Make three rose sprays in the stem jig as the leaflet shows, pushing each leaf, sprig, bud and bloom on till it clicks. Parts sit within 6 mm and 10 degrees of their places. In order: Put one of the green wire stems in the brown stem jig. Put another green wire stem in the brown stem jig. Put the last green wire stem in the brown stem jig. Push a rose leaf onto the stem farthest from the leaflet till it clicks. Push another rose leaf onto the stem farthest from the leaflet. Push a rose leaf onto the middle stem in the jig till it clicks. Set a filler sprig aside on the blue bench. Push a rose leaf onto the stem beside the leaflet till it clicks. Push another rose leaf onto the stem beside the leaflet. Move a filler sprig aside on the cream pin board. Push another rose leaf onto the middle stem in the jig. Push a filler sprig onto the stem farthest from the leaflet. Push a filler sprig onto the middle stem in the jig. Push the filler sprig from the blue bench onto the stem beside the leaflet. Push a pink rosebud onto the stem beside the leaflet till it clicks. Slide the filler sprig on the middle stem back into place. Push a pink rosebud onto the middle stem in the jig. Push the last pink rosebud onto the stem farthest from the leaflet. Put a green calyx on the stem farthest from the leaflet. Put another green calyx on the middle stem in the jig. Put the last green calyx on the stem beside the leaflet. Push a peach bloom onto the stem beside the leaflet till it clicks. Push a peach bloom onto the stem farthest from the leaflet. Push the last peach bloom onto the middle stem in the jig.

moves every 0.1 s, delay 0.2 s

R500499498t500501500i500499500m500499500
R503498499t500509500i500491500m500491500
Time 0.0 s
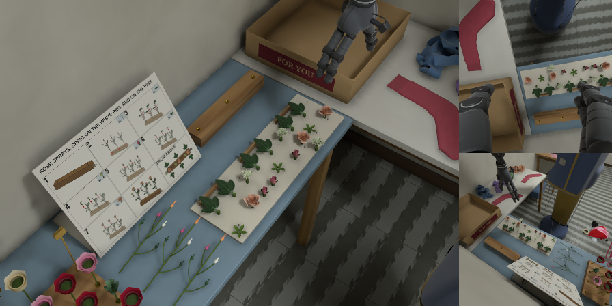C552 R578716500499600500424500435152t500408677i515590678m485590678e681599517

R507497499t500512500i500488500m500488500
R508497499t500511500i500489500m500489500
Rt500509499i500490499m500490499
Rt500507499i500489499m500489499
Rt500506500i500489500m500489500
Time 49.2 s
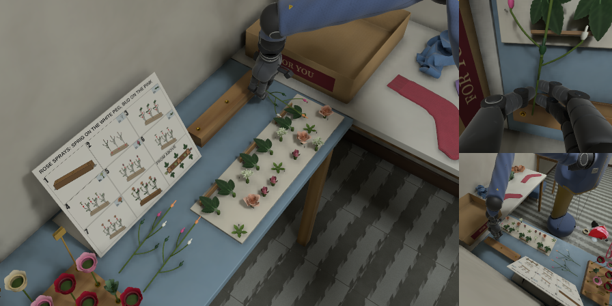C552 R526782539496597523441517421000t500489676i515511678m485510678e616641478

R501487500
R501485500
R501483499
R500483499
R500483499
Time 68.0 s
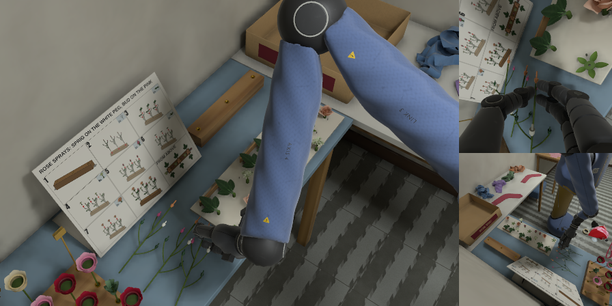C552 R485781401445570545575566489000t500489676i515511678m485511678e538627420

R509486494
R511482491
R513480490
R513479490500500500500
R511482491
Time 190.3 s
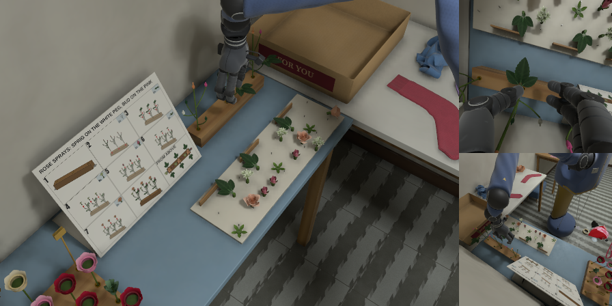C552 R501756511498600502458501409044t500466676i515532678m485532678e601629469

Rt500499501
hold
R502499499
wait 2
R501500499
hold
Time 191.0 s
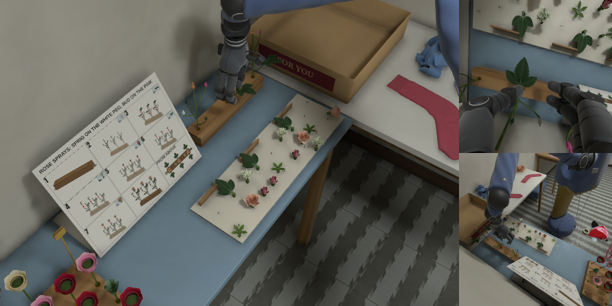C552 R501756511498600502458501409044t500466677i515532678m485532678e601629469

hold
R501501499
hold
hold
Rt500500499
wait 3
Rt500500501
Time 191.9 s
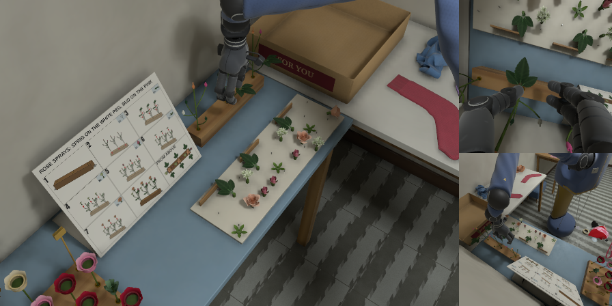C552 R501757511498600502458501409044t500466676i515532678m485532678e601629469

R501500499
R501501499
hold
hold
Rt500499501
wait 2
R502501500
R503501500t500498501
R502501498
R500501497e493505500
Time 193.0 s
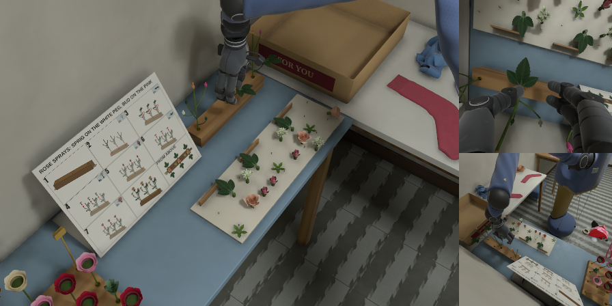C552 R502757511498600503458502409043t500467677i515532678m485532678e601629469

R499501498
R499501500
R500501501
R502501502
R502501500
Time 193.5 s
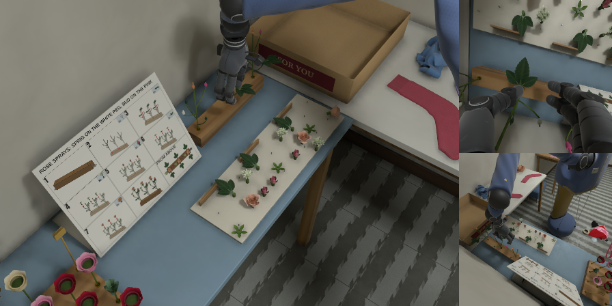C552 R501756511498600503458502409044t500466677i515532678m485532678e600629469

R502500498
R501498498
R501495499
R501493499t500499500
R502491499
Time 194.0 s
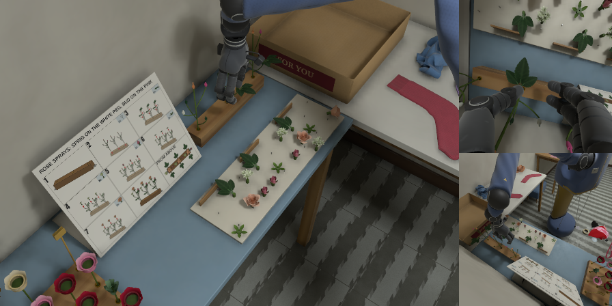C552 R501756511498600502458501409045t500465677i515532678m485532678e601628469

Rt500501499
hold
R501499499
hold
hold
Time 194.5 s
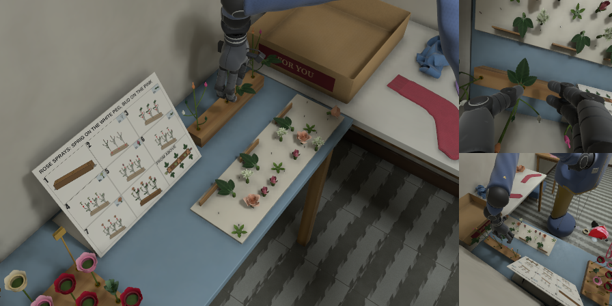C552 R501754511498600502458501409044t500466676i515532678m485532678e601627469

hold
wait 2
R503494498t500502500i500498500m500499500
R506490496t500504499i500496499m500497499
R510485489500502500500t500501500i500498500m500499500
R514484481500507501500i500501500
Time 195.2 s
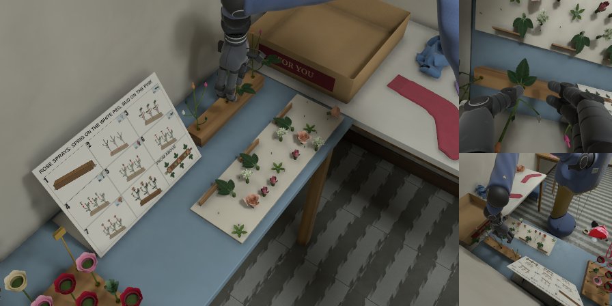C552 R502753510498600502458501409041t500468676i515531678m485532678e603626468

R513491471500516502500
R511503462499524502500i500501500
R508510457499529502500
R507512456500531503500
R507512453500532503500
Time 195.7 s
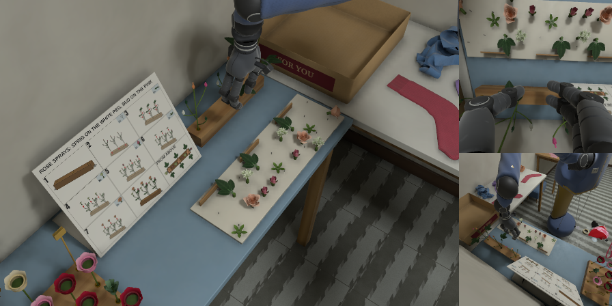C552 R508752493495600504427498431041t500468676i515531678m485531678e615626471

R508512451500532503500
R507513452501532503500
R506514454502531503500
R506517456502530503500
R506519459501530502500
